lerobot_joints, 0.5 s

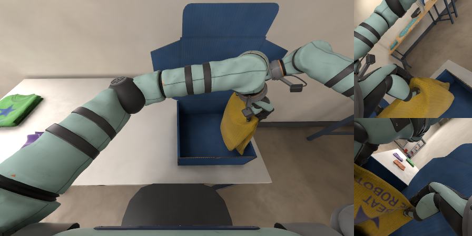R joints 61 80 -49 97 148 -69 -37, 494 -252 230, 5 20 -98, 24 95 21, 3, tips 13 25 105, 18 40 105, 4 41 106. L joints 94 2 -60 78 99 -78 26, 362 -255 230, 0 1 -100, -4 100 1, 4, tips 12 -34 103, 17 -51 105, 3 -50 106. Torso joints 250. Base. Head 0 48. Camera 132 -3 566, 58 0 -82, 0 -100 0
{"right_j1.pos": 61.1, "right_j2.pos": 80.3, "right_j3.pos": -49.1, "right_j4.pos": 97.2, "right_j5.pos": 148.1, "right_j6.pos": -69.1, "right_j7.pos": -36.7, "right_grip.pos": 4, "right_thumb_x.pos": 12.6, "right_thumb_y.pos": 24.9, "right_thumb_z.pos": 104.8, "right_index_x.pos": 17.9, "right_index_y.pos": 39.9, "right_index_z.pos": 104.8, "right_middle_x.pos": 4.1, "right_middle_y.pos": 41.3, "right_middle_z.pos": 105.6, "left_j1.pos": 94.3, "left_j2.pos": 1.8, "left_j3.pos": -60.0, "left_j4.pos": 77.7, "left_j5.pos": 99.0, "left_j6.pos": -77.7, "left_j7.pos": 26.0, "left_grip.pos": 5, "left_thumb_x.pos": 12.1, "left_thumb_y.pos": -33.9, "left_thumb_z.pos": 102.8, "left_index_x.pos": 16.9, "left_index_y.pos": -51.0, "left_index_z.pos": 105.0, "left_middle_x.pos": 3.1, "left_middle_y.pos": -50.1, "left_middle_z.pos": 105.6, "t1.pos": 250.2, "forward.pos": 0.0, "left.pos": 0.0, "turn_left.pos": 0.0, "pan.pos": 0.0, "tilt.pos": 47.9}

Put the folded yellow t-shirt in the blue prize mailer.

{"right_j1.pos": 58.8, "right_j2.pos": 72.5, "right_j3.pos": -50.2, "right_j4.pos": 97.9, "right_j5.pos": 142.3, "right_j6.pos": -63.7, "right_j7.pos": -39.5, "right_grip.pos": 0, "right_thumb_x.pos": 17.4, "right_thumb_y.pos": 63.3, "right_thumb_z.pos": 85.0, "right_index_x.pos": 14.1, "right_index_y.pos": 16.3, "right_index_z.pos": 90.2, "right_middle_x.pos": 4.4, "right_middle_y.pos": 29.1, "right_middle_z.pos": 97.8, "left_j1.pos": 90.2, "left_j2.pos": 7.7, "left_j3.pos": -64.5, "left_j4.pos": 85.6, "left_j5.pos": 99.7, "left_j6.pos": -80.6, "left_j7.pos": 29.0, "left_grip.pos": 1, "left_thumb_x.pos": 17.1, "left_thumb_y.pos": -63.9, "left_thumb_z.pos": 85.8, "left_index_x.pos": 16.8, "left_index_y.pos": -29.2, "left_index_z.pos": 94.5, "left_middle_x.pos": 3.9, "left_middle_y.pos": -37.8, "left_middle_z.pos": 99.3, "t1.pos": 249.8, "forward.pos": 0.0, "left.pos": -0.1, "turn_left.pos": 0.0, "pan.pos": 0.0, "tilt.pos": 47.9}
